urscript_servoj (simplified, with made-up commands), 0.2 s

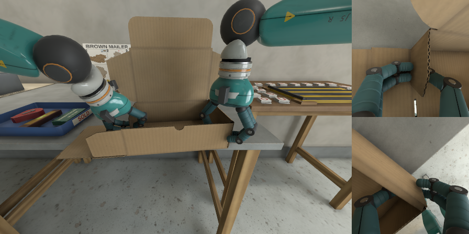R joints 81 48 -66 100 -103 89 18, 471 -119 29, -1 -1 -100, -65 -76 1, 22, tips 0 -19 128, 12 18 130, -12 22 131. L joints 80 60 -80 111 -135 55 -1, 543 133 11, 50 -20 -84, 1 -97 24, 0, tips 0 13 130, 12 -3 130, -12 -5 129. Torso joints 447. Base. Head 0 26. Camera 195 0 219, 90 0 -44, 0 -100 0
right: servoj([1.4207, 0.8324, -1.1539, 1.7447, -1.7980, 1.5542, 0.3217])
right: rq_move(210)
right: set_thumb([0.000, -0.019, 0.128])
right: set_index([0.012, 0.018, 0.130])
right: set_middle([-0.012, 0.022, 0.131])
left: servoj([1.4030, 1.0463, -1.4002, 1.9311, -2.3502, 0.9513, -0.0247])
left: rq_move(255)
left: set_thumb([0.000, 0.013, 0.130])
left: set_index([0.012, -0.003, 0.130])
left: set_middle([-0.012, -0.005, 0.129])
set_torso([0.447])
set_base([0.000, 0.000, 0.0000])
set_head([0.0008, 0.4592])

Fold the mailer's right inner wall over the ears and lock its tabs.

right: servoj([1.4276, 0.8382, -1.1563, 1.7474, -1.7957, 1.5521, 0.2519])
right: rq_move(208)
right: set_thumb([0.000, -0.020, 0.129])
right: set_index([0.012, 0.019, 0.131])
right: set_middle([-0.012, 0.021, 0.131])
left: servoj([1.3620, 1.0433, -1.4040, 1.9176, -2.3834, 0.8999, -0.0075])
left: set_thumb([0.000, -0.004, 0.119])
left: set_index([0.012, 0.008, 0.122])
left: set_middle([-0.012, 0.007, 0.122])
set_torso([0.446])
set_base([0.000, 0.000, 0.0001])
set_head([-0.0010, 0.4587])
